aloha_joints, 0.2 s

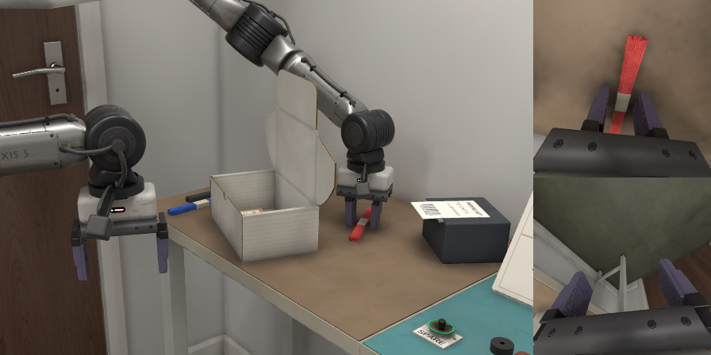R joints -28 38 -8 129 28 -91 100, 225 -322 100, 1 0 -100, -95 -30 0, 92. L joints 51 7 -83 48 58 -66 -60, 560 68 16, 0 1 -100, -96 26 0, 35. Torso joints 492. Base. Camera 497 -1054 480, -10 94 -32, 99 11 0
[0.888, 0.130, -1.444, 0.835, 1.016, -1.154, -1.055, 0.37, -0.482, 0.666, -0.137, 2.250, 0.494, -1.591, 1.752, 0.98, 0.492, 0.000, 0.000, 0.000]

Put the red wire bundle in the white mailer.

[0.888, 0.131, -1.444, 0.836, 1.017, -1.154, -1.056, 0.13, -0.482, 0.666, -0.137, 2.250, 0.494, -1.591, 1.752, 0.98, 0.492, 0.000, 0.000, 0.000]
